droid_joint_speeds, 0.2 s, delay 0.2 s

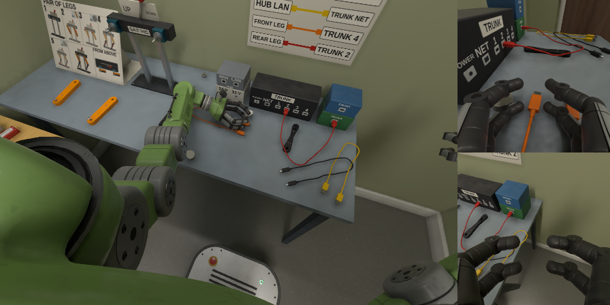R joints 43 -13 97 47 89 -125 90, 544 -387 1018, 70 30 -65, 39 -92 0, 31, tips 19 -24 131, 18 24 130, -18 23 130, -18 -24 130. L joints 20 39 18 24 109 -121 28, 641 157 787, 13 -93 -35, -99 -14 -1, 28, tips 18 22 147, 18 -22 146, -18 -21 146, -18 22 147. Torso joints 570. Base. Camera 99 24 1403, 50 19 -84, 35 -94 0

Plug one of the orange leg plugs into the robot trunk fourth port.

[0.00, 0.00, 0.00, 0.00, 0.00, 0.00, 0.00, 0.75, 0.000, 0.000, 0.000, 0.000, 0.000, 0.000, 0.000, 0.000, 0.000, 0.000, 0.000, 0.000, 0.00, 0.00, 0.00, 0.00, 0.00, 0.00, 0.00, 0.87, 0.000, -0.013, 0.000, 0.000, 0.007, 0.000, 0.000, 0.010, 0.000, 0.000, -0.010, 0.000, 0.000, 0.000, 0.000, 0.00]
